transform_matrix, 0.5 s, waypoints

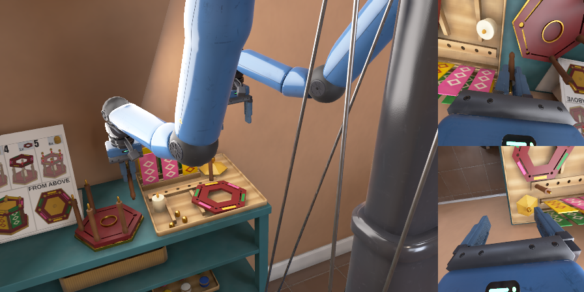R 554 -23 1004, 0 0 -100, 0 100 0, 94. L 530 350 922, 18 -1 -98, 6 100 0, 14. Base. Camera -410 458 1450, 82 -36 -44, -42 -91 -5
right matrix: -1.000 0.000 0.000 0.554 0.000 1.000 0.000 -0.023 0.000 0.000 -1.000 1.004; gripper: 0.094
left matrix: -0.983 0.056 0.175 0.530 0.054 0.998 -0.012 0.350 -0.175 -0.002 -0.984 0.922; gripper: 0.014
base: 0.000 0.000 0.000

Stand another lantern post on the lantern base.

left matrix: -0.983 0.055 0.176 0.528 0.054 0.999 -0.007 0.394 -0.176 0.003 -0.984 0.920; gripper: 0.000
